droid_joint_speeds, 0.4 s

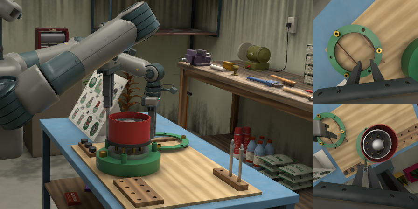R joints 123 5 -101 102 -59 77 -52, 463 91 231, 0 0 -100, -61 -80 0, 16. L joints 102 31 -110 83 -79 78 -163, 694 210 61, 0 0 -100, -53 -85 0, 33. Torso joints 626. Base. Camera -115 -1632 646, 40 89 -22, 92 -40 4

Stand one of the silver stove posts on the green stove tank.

[-0.02, 0.01, -0.01, 0.02, -0.02, -0.02, 0.01, 0.93, 0.00, 0.00, 0.00, 0.00, 0.00, 0.00, 0.00, 0.74, 0.000, 0.000, 0.000, 0.000]
